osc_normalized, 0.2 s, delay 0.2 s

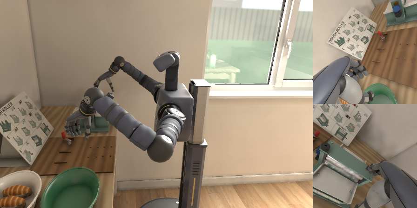R 456 -337 233, 0 0 -100, 100 0 0, 96, tips 15 -12 123, 21 106 124, 4 106 125, -13 107 122, -28 104 102. L 470 329 239, 0 1 -100, -77 64 0, 40, tips 15 -20 124, 21 -74 125, 4 -74 125, -12 -75 122, -27 -77 109. Base. Camera 247 1282 731, -9 -93 -34, -100 8 4

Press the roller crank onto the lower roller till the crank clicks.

[0.085, 0.175, 0.000, -0.074, -0.011, 0.056, -0.71, 0.000, 0.075, 0.006, 0.000, -0.075, 0.006, 0.000, -0.075, 0.000, 0.000, -0.075, 0.000, 0.000, -0.056, 0.031, 0.000, 0.000, 0.000, 0.000, 0.000, 0.000, 0.18, 0.000, 0.000, 0.000, 0.000, 0.000, 0.000, 0.000, 0.000, 0.000, 0.000, 0.000, 0.000, 0.000, 0.000, 0.000, 0.000, 0.000, 0.000]
